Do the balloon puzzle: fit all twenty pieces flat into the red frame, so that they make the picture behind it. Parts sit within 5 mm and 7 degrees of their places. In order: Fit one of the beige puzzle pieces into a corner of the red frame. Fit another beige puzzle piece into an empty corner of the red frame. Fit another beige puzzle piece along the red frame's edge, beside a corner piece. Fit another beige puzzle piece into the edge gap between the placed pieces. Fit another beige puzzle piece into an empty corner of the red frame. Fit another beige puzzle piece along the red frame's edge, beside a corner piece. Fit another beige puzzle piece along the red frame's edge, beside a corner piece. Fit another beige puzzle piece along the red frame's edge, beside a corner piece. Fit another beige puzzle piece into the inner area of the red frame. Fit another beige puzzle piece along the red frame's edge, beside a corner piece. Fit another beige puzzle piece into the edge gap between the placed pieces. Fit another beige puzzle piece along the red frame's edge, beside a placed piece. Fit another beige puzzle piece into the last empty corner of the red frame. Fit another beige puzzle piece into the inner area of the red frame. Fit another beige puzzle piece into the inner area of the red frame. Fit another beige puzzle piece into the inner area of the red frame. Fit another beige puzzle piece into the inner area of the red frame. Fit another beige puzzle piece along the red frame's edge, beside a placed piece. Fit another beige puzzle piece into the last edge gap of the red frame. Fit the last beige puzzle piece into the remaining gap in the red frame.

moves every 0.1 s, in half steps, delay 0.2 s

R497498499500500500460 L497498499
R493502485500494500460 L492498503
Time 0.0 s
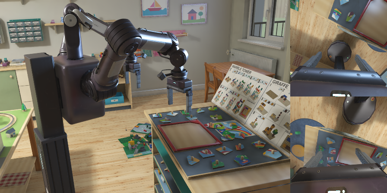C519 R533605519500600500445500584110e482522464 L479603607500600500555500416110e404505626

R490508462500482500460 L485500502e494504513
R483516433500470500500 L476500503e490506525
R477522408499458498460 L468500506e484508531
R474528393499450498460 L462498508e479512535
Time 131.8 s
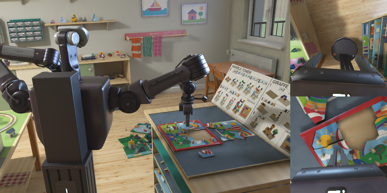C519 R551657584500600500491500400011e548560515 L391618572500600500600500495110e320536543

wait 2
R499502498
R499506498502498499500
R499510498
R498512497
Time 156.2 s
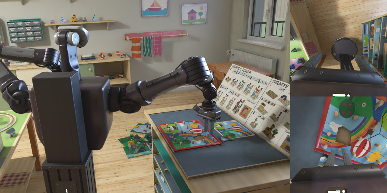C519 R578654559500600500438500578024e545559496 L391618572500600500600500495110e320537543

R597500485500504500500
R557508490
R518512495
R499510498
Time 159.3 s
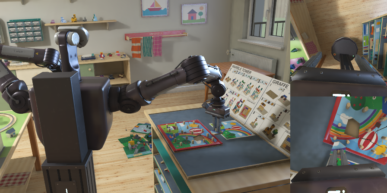C519 R578651556501600500433501575011e542556493 L391618572500600500600500495110e320536543

R450514499
R476520499
R492522498
R497516499500498500500
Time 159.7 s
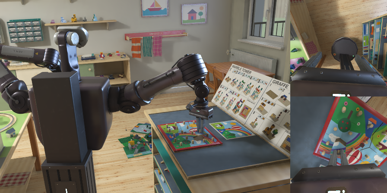C519 R562653556501600500429500570011e541556490 L391618572500600500600500495110e320536543

R497508499
R499504498
hold
hold
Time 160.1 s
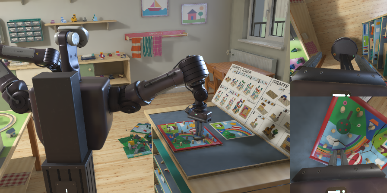C519 R562657556500600500428500570011e542557490 L391618572500600500600500495110e320537543

hold
hold
R499502498
R499506498
R499510498
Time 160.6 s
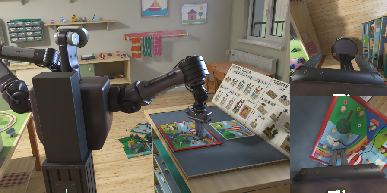C519 R562657556500600500428500570011e542557491 L391618572500600500600500495110e320537543

R497512499
hold
hold
R498498497
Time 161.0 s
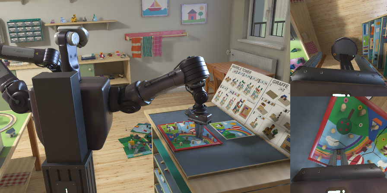C519 R562660556500600500428500570011e543558491 L391618572500600500600500495110e320536543

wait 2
R499500498
R499500498500500500513
R497500499
hold
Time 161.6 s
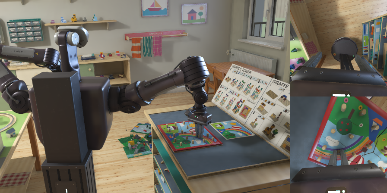C519 R562660556500600500428500570011e543558491 L391618572500600500600500495110e320536543

hold
hold
R499498498
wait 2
R499478498
R496458498500502500530
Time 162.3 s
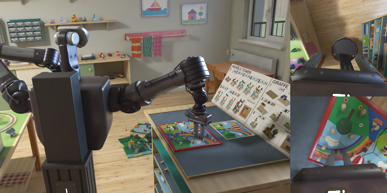C519 R562660556500600500428500570024e543558491 L391618572500600500600500495110e320536543

R482452497
R465454497500500500540
R446442497500500500540
R430424497500500500540
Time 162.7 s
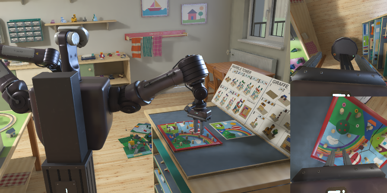C519 R560652556500600500429500570024e540555488 L391618572500600500600500495110e320537543

R424416496500500500540e464460480
R424418496500500500540e459456484
R427424497498500501540
R436434496499500503540
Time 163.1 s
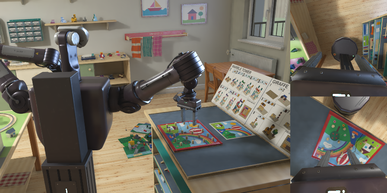C519 R545636556501600500429500570064e532548483 L391618572500600500600500495110e320536543

R451450498499500503533
R467466497
R483484499
R494494499
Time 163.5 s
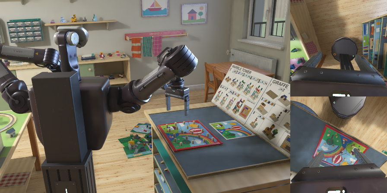C519 R533623555500600500429500570110e529546481 L391618572500600500600500495110e320536543

hold
hold
hold
hold
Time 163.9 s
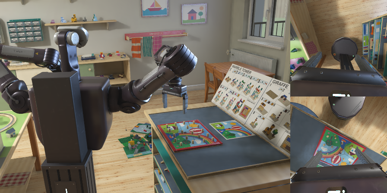C519 R531622555500600500429500570110e529546481 L391618572500600500600500495110e320536543

hold
hold
hold
hold
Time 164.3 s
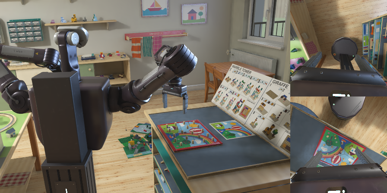C519 R531622555500600500429500570110e529546481 L391618572500600500600500495110e320536543

hold
hold
hold
hold
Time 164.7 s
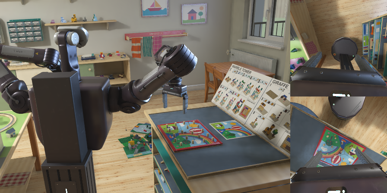C519 R531622555500600500429500570110e529546481 L391618572500600500600500495110e320536543

done
